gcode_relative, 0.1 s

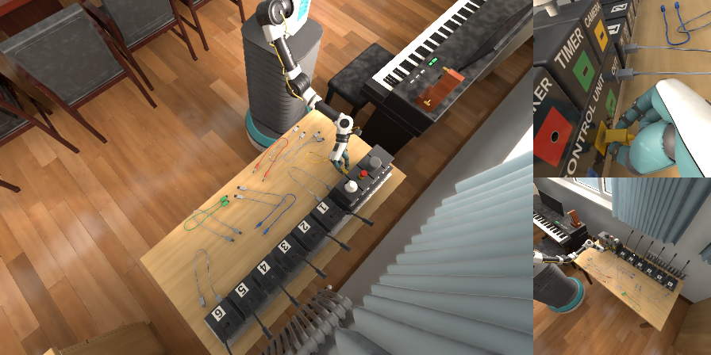R 641 -423 52, 74 -22 -64, -32 -95 -5, 3, tips 13 35 124, 15 62 126, 7 45 63, -11 43 56, -22 42 51. Base. Camera 604 -1019 1199, -20 28 -94, 81 58 0

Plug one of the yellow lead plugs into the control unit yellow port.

G91 G1 X0.0 Y0.0 Z0.0 A0.0 B0.0 C0.0 S0.0
